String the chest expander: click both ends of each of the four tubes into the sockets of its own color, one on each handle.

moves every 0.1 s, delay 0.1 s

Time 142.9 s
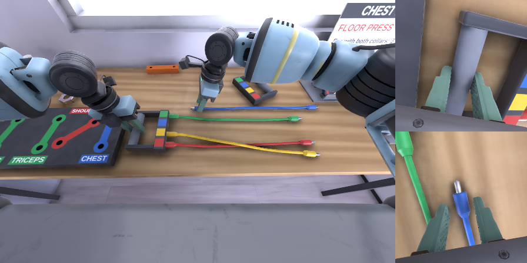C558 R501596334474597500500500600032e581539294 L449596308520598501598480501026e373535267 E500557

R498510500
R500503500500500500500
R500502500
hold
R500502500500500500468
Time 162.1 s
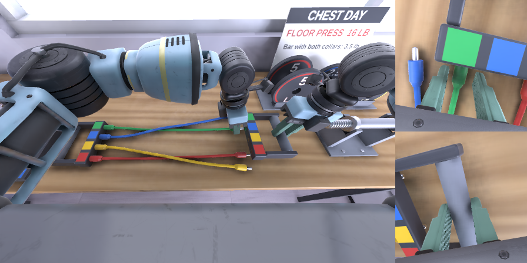C558 R562590299480598500598520501026e635533254 L533596310525597500501500400032e443540296 E500557

hold
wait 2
L500501500
L500503500
L500504500
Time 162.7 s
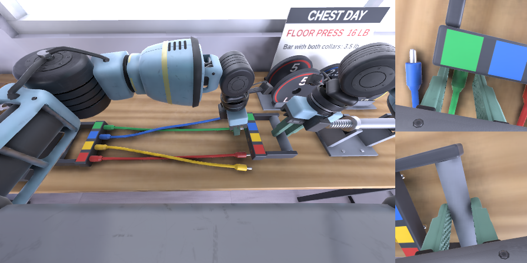C558 R562590299480598500598520501026e635533254 L533598311526597500501500400032e443541296 E500557

L500505500
L500505500
L500505500
L500500500
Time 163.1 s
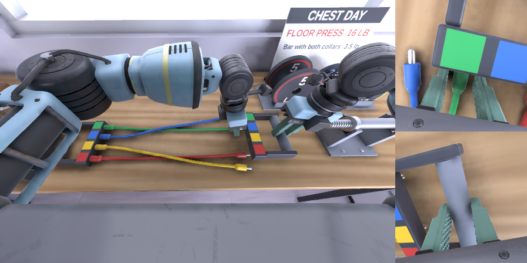C558 R562590299480598500598520501026e635533254 L533599311526597500501500400032e443542297 E500557

hold
hold
hold
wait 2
L501500500500500499468
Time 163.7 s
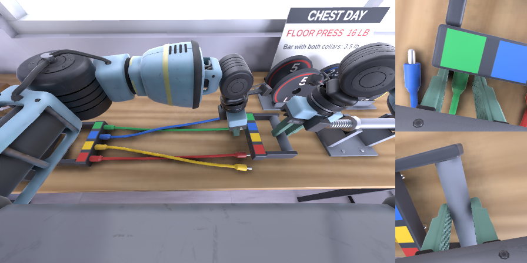C558 R562590299480598500598520501026e635533254 L533599311526597500501500400032e443542296 E500557

hold
hold
hold
hold
